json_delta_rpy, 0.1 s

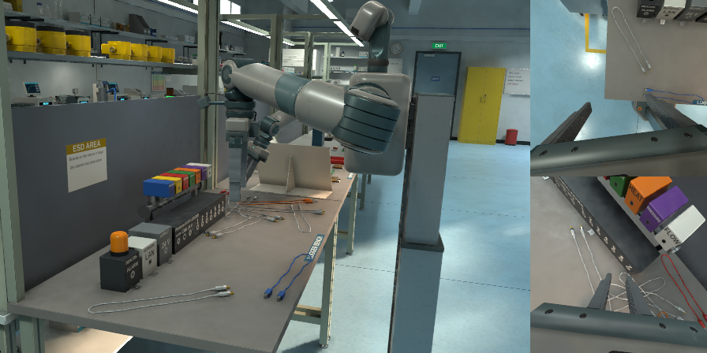R 580 -347 971, 40 17 -90, 64 -75 14, 33. L 334 498 1148, 0 0 -100, 20 -98 0, 128. Base. Camera 20 1524 1405, 23 -95 -21, -97 -24 4

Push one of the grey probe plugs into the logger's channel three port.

{"right": {"position": {"x": 3.5, "y": 25.8, "z": -6.8}, "rotation": {"roll": 1.7, "pitch": -0.2, "yaw": 2.3}, "grip": 0.23}, "left": {"position": {"x": 0.1, "y": 0.3, "z": -0.2}}}
